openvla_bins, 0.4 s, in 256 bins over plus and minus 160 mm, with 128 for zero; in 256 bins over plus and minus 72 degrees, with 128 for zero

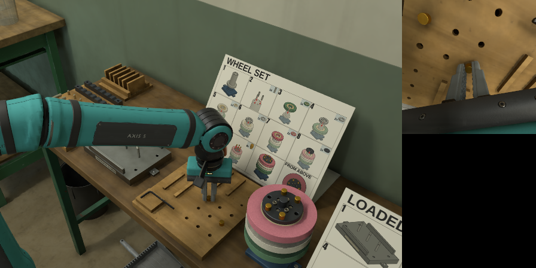R 21 165 1058, 0 78 63, -100 -5 6, 11. Base. Camera 1644, 0 -78 -62

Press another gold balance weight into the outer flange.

128 111 113 128 128 128 0 128 128 128
